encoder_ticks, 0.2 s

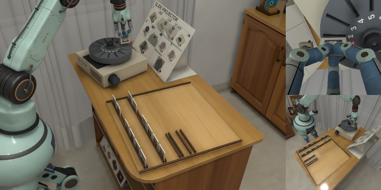R joints -34 35 67 -8 63 -98, 524 343 196, 13 4 -99, -70 71 -6, 0, tips 0 -7 146, 6 3 146, -9 5 147. Torso joints 239. Base. Camera 9 -994 918, 33 72 -61, 91 -42 0
1660,2450,2810,1954,2761,929,0,0,-7,146,6,3,146,-9,5,147,239,0,0,2048

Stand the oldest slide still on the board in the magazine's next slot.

1656,2461,2803,1950,2751,918,0,0,3,141,-7,-2,138,7,-5,137,239,0,0,2048
